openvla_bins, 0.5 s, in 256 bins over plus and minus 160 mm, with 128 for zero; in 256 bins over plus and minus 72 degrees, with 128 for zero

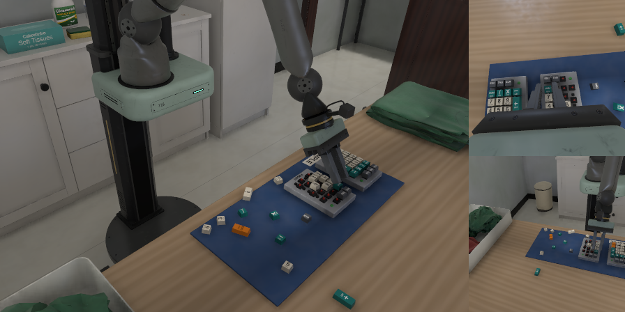R 242 45 878, 38 91 14, -71 39 -59, 20. Base. Camera 596, 2 -82 -57

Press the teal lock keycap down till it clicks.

129 133 129 161 110 156 46 128 128 128
